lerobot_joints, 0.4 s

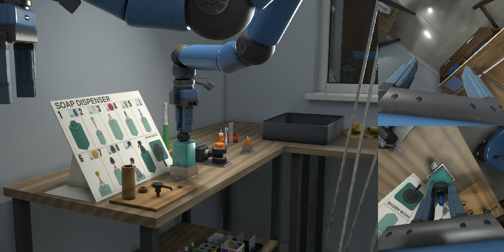R joints 56 29 63 0 -92 -87, 377 -650 160, 0 0 -100, -53 85 0, 30. L joints -12 40 75 0 -115 12, 631 94 334, 0 0 -100, 0 100 0, 94. Torso joints 845. Base. Camera 383 767 386, -2 -99 -15, -100 2 0
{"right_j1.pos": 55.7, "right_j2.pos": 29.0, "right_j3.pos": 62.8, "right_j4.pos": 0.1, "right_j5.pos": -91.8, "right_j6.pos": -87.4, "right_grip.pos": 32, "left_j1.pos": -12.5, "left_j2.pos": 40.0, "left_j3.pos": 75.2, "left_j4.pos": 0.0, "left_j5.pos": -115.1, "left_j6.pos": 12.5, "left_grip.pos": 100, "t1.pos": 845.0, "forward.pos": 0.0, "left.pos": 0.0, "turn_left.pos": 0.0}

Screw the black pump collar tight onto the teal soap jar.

{"right_j1.pos": 55.8, "right_j2.pos": 29.3, "right_j3.pos": 62.0, "right_j4.pos": 0.1, "right_j5.pos": -91.4, "right_j6.pos": -38.5, "right_grip.pos": 25, "left_j1.pos": -12.5, "left_j2.pos": 40.1, "left_j3.pos": 75.1, "left_j4.pos": 0.0, "left_j5.pos": -115.2, "left_j6.pos": 12.5, "left_grip.pos": 100, "t1.pos": 844.9, "forward.pos": 0.1, "left.pos": 0.0, "turn_left.pos": 0.0}
